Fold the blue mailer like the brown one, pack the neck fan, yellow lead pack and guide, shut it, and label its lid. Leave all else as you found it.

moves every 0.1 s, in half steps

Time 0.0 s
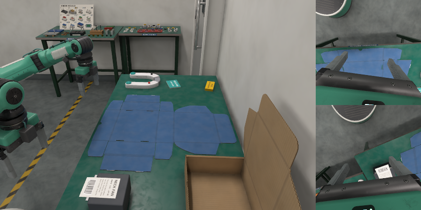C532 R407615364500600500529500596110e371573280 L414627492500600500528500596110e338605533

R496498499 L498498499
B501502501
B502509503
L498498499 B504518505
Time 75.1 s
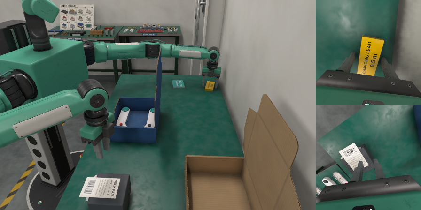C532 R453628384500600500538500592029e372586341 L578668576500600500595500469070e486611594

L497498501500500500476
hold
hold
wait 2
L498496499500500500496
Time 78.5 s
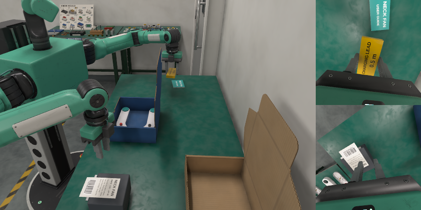C532 R453628384500600500538500592029e372585341 L512636558501600501598499480049e458602631

L392496469499496502500e476492522
L393496468497496501500
L395496460497496501500
L401496449499496502500
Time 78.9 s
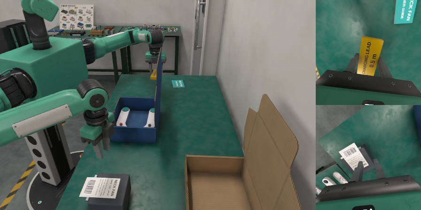C532 R453628384500600500538500592029e372585341 L490636551501600500599499483049e454601635

L415494433499496502500
Re502502501 L428494416499496502500e561496446
L445496403e581496425
L462496395499496502500e587496406
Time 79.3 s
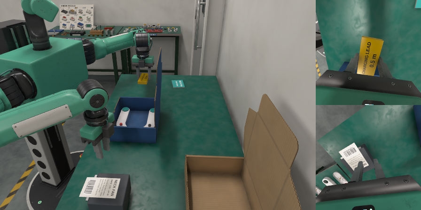C532 R453628384500600500538500592029e372585341 L475635534501600500599500486049e465600624

L476496391e586496395
L485496390498496499500e579494387
L489496389498496499500e569492384
L489500391500496500500e560492381
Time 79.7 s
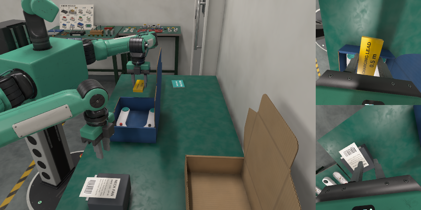C532 R453628384500600500538500592029e372585341 L471634511500600500599500489049e483598601

L488508393500496500500
L489518398498496499500
L493546418498496499500
L495572444
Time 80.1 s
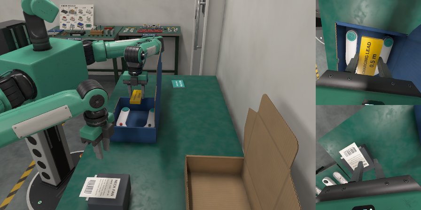C532 R453628384500600500538500592029e372585341 L469639489500600501600500492049e491600578

L496590473498498499500
L498594493
L499586504
L501570504e495534509
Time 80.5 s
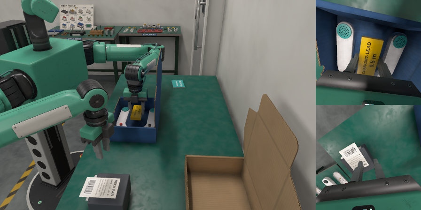C532 R453628384500600500538500592029e372585341 L469659485500600500600500493049e492611575

L499552504
L499536502
L499520502
hold
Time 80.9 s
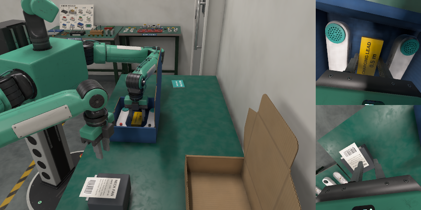C532 R453628384500600500538500592029e372585341 L469667485500600500600500493049e491615576

hold
L499498502
hold
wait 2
L497498501500500500513
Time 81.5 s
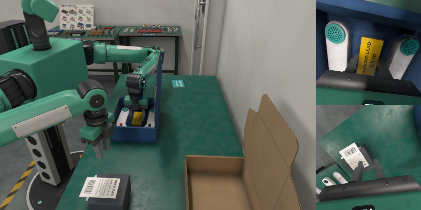C532 R453628384500600500538500592029e372585341 L469667485500600500600500493049e491615576

hold
hold
hold
L499490502
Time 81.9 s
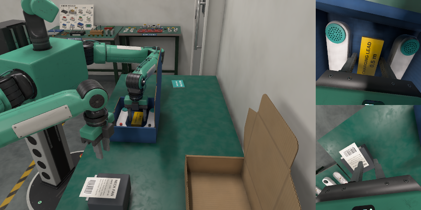C532 R453628384500600500538500592029e372585341 L469667485500600500600500493062e491615576

L499466502
L499436502
L497412501
L497402510500500500504
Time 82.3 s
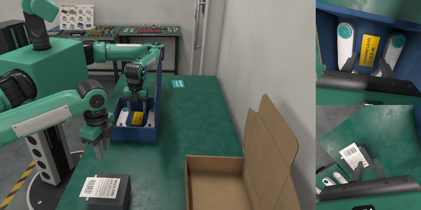C532 R453628384500600500538500592029e372585341 L469655485500600500600500493062e492609575

L501406530500498500500
L503422556500496500503
L505450582
L506474599500498500504e465488602
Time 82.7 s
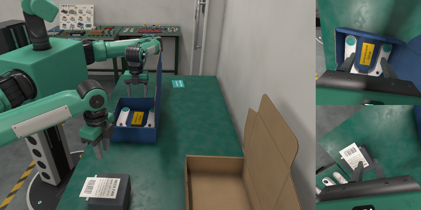C532 R453628384500600500538500592029e372585341 L470639499500600500600500494073e489601586

L506492605500498500500e454494609
L506498605500496500503
L510502606
L514502605502498501504
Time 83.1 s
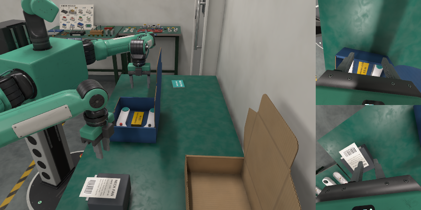C532 R453628384500600500538500592029e372585341 L472638521500600499600500497080e477601610

L522504602502498501500
L531504598500496500503
L543502596500496500500
L553502591502496501504
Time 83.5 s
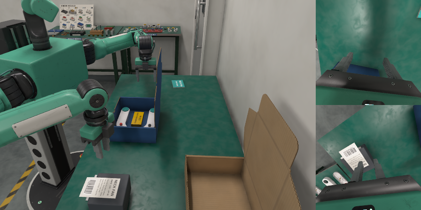C532 R453628384500600500538500592029e372585341 L480639542500600499600500499087e460602630

L561502585
L567502578501498498503
L571502573501496498500
L573500572501496498503
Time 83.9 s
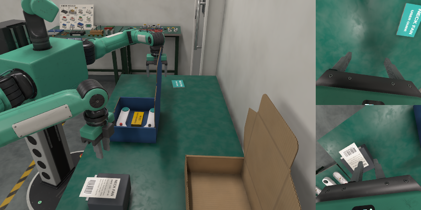C532 R453628384500600500538500592029e372585341 L495640559500600500600500501093e449602638

L576500571
L576502571501498498504
L576502571501496498500
L574506570
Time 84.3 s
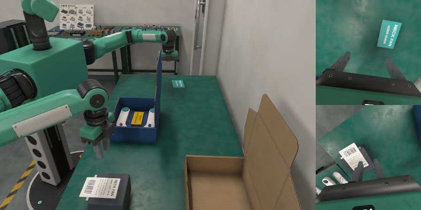C532 R453628384500600500538500592029e372585341 L512641574500600499600500503097e446602640

Re504500501 L573514568503496499500e510496495
L568526562
L556542549501498498500
L536554533500498500500
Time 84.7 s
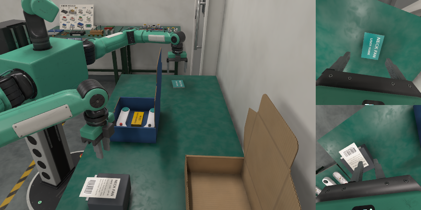C532 R453628384500600500538500592029e372585341 L525648587500600500600501505097e448602639

L517548514501498498500
L504534501501498498500
L499516497
hold
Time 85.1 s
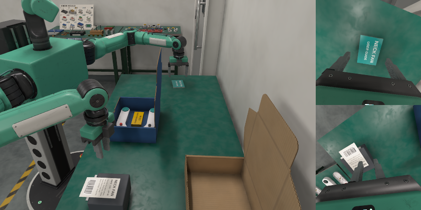C532 R453628384500600500538500592029e372585341 L527655588500600500600500506097e448603639

hold
L496498499
hold
L498504499
L499520496
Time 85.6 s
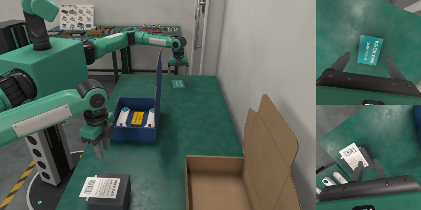C532 R453628384500600500538500592029e372585341 L527655588500600500600500506097e448604639

L499538496
L499548497
L498548499500500500493
L498538499
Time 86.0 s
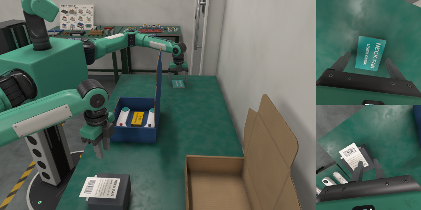C532 R453628384500600500538500592029e372585341 L527665587500600500600500506090e448605638

L498524499
L498510499
hold
L498498499501500498480
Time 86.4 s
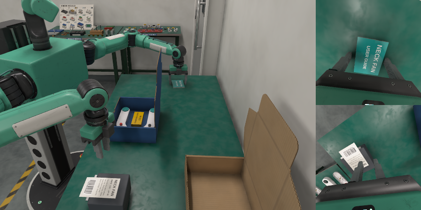C532 R453628384500600500538500592029e372585341 L527669587500600500600500506090e449606638

hold
hold
hold
L497498501500500500496
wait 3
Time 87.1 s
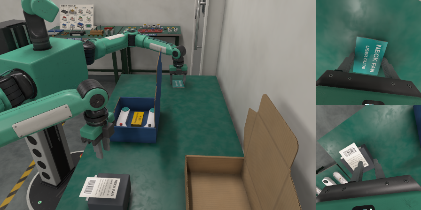C532 R453628384500600500538500592029e372585341 L527669587500600500600500506073e448606638

L498472499
L498442499
L498414499
L497402497
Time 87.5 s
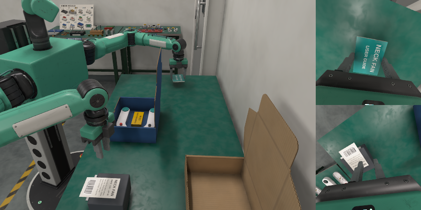C532 R453628384500600500538500592029e372585341 L527655587500600500600500506073e448604638

L497402497
L498414499
L498432499
Re506500502 L498452499e511488493
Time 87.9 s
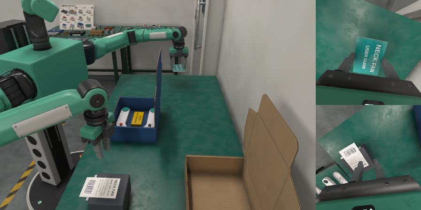C532 R453628384500600500538500592029e372585341 L527639587500600500600500506073e450602638

L498474499
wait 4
L498498499
hold
hold
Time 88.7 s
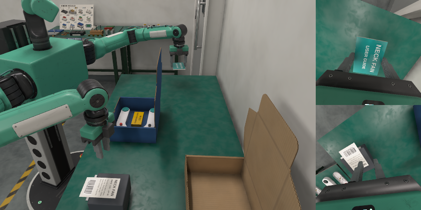C532 R453628384500600500538500592029e372585341 L527637587500600500600500506073e450601637

L498498499 B497498505
B488491518
B476482535
B466474550
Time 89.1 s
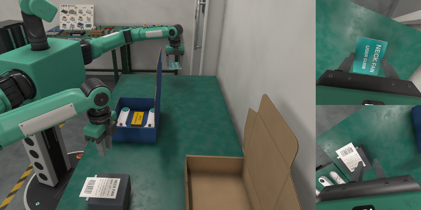C532 R454628388500600500533500594029e374585340 L517638595499600500599501512073e437601640

B460470559
B460469561
B465472554
B473479541
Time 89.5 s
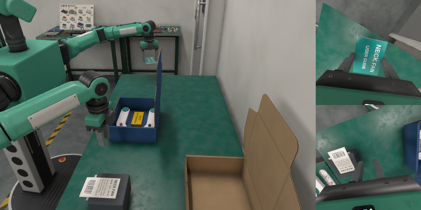C532 R451627399500600500517500599029e382585339 L478637614501600500596499528073e392601645

L505502497 B485489524
hold
hold
hold
